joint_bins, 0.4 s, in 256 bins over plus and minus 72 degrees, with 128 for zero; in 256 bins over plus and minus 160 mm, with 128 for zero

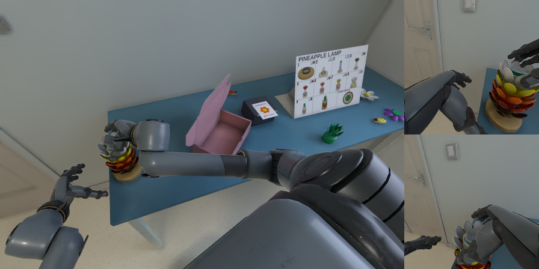R joints 20 36 -46 120 3 -59 94, 562 -15 169, 24 58 -78, 96 -26 10, 91, tips 21 2 124, 29 110 121, 6 108 123, -18 111 118. L joints -1 35 -35 116 -1 -40 85, 538 92 84, 27 -63 -73, -95 -29 -10, 96, tips 17 19 119, 30 -112 120, 6 -114 121, -19 -113 118. Torso joints 651. Base. Head -35 50. Camera 113 -44 641, 53 -37 -77, -57 -82 0

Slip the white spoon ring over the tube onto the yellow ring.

128 128 128 128 128 128 128 255 128 123 129 128 131 127 128 134 126 128 131 126 128 128 128 128 128 128 128 255 128 128 128 128 128 128 128 128 128 128 128 128 128 128 128 128 128 128
